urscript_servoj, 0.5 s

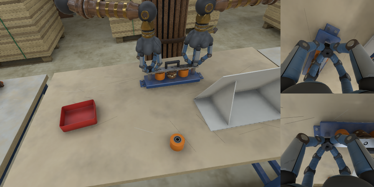R joints 46 83 -98 121 79 -87 21, 566 -145 108, 0 0 -100, 59 81 0, 28, tips 0 -24 178, 24 0 178, 1 24 178, -24 0 178. L joints 42 83 -99 124 79 -86 -20, 532 103 107, 0 0 -100, 22 98 0, 27, tips 0 24 177, 23 -1 177, 0 -23 176, -24 0 177. Torso joints 388. Base. Camera 1288 -147 612, -72 -6 -69, -1 100 -8
servoj([0.8072, 1.4425, -1.7098, 2.1093, 1.3822, -1.5182, 0.3719]) # right
rq_move(218) # right
set_thumb([0.000, -0.024, 0.178]) # right
set_index([0.024, 0.000, 0.178]) # right
set_middle([0.001, 0.024, 0.178]) # right
set_ring([-0.024, 0.000, 0.178]) # right
servoj([0.7356, 1.4493, -1.7282, 2.1689, 1.3788, -1.5067, -0.3417]) # left
rq_move(219) # left
set_thumb([0.000, 0.024, 0.177]) # left
set_index([0.023, -0.001, 0.177]) # left
set_middle([0.000, -0.023, 0.176]) # left
set_ring([-0.024, 0.000, 0.177]) # left
set_torso([0.388])
set_base([0.000, 0.000, 0.0000])

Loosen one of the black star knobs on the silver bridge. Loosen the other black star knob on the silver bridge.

servoj([0.7996, 1.4949, -1.7441, 2.1073, 1.4124, -1.4601, -0.5368]) # right
rq_move(238) # right
set_thumb([0.000, -0.011, 0.171]) # right
set_index([0.006, 0.000, 0.168]) # right
set_middle([0.000, 0.005, 0.168]) # right
set_ring([-0.006, -0.001, 0.168]) # right
servoj([0.7470, 1.3711, -1.6803, 2.1722, 1.3414, -1.5915, 0.5856]) # left
rq_move(239) # left
set_thumb([0.000, 0.004, 0.165]) # left
set_index([-0.006, 0.001, 0.159]) # left
set_middle([0.000, 0.004, 0.159]) # left
set_ring([0.004, 0.000, 0.160]) # left
set_base([0.000, 0.000, 0.0001])
